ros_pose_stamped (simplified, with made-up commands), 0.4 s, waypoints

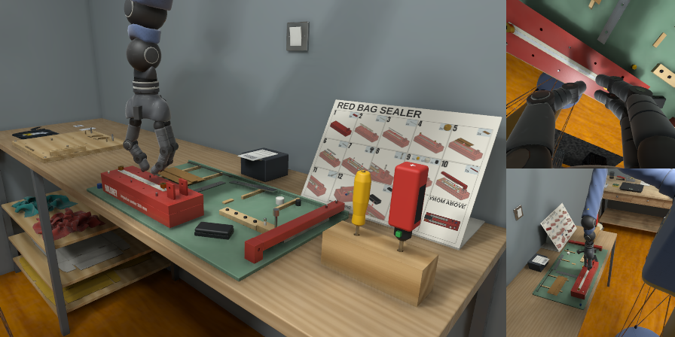R 564 -25 130, -1 3 -100, 63 -78 -3, 14, tips 0 -19 177, 15 18 179, -15 18 178. Camera 261 -917 406, 54 79 -30, 82 -57 0
pose: {position: {x: 0.5637, y: -0.0252, z: 0.1301}, orientation: {x: -0.943, y: -0.332, z: -0.002, w: 0.014}}
gripper: {position: 0.0142}
thumb: {thumb_x: 0.0000, thumb_y: -0.0191, thumb_z: 0.1765}
index: {index_x: 0.0152, index_y: 0.0176, index_z: 0.1786}
middle: {middle_x: -0.0152, middle_y: 0.0175, middle_z: 0.1783}

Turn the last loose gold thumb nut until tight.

pose: {position: {x: 0.5683, y: -0.0595, z: 0.1151}, orientation: {x: -0.823, y: -0.568, z: 0.003, w: 0.004}}
gripper: {position: 0.0143}
thumb: {thumb_x: 0.0000, thumb_y: -0.0187, thumb_z: 0.1767}
index: {index_x: 0.0152, index_y: 0.0175, index_z: 0.1786}
middle: {middle_x: -0.0152, middle_y: 0.0175, middle_z: 0.1788}
